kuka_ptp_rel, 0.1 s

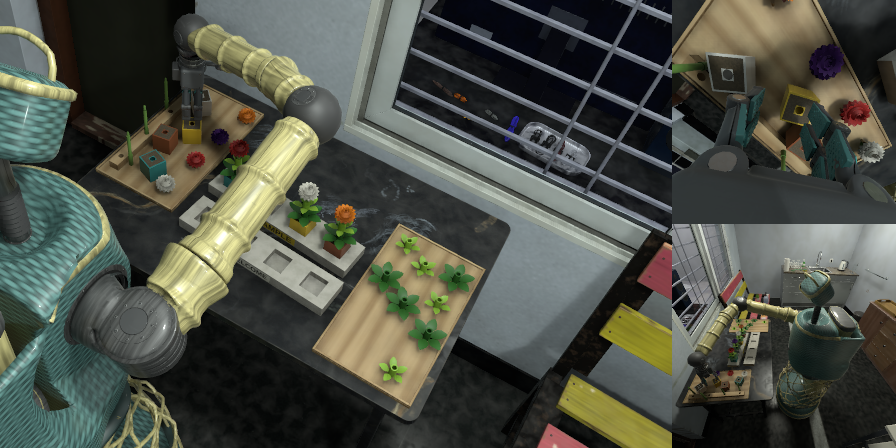R joints 106 5 69 81 110 74 -55, 763 188 102, -1 0 -100, -82 -57 1, 59. Torso joints 533. Base. Camera -382 -664 1428, 60 20 -77, 48 -86 15

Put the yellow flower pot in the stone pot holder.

PTP_REL {A1 -0.05, A2 -0.04, A3 -0.02, A4 -0.11, A5 0.00, A6 0.00, A7 -0.06}
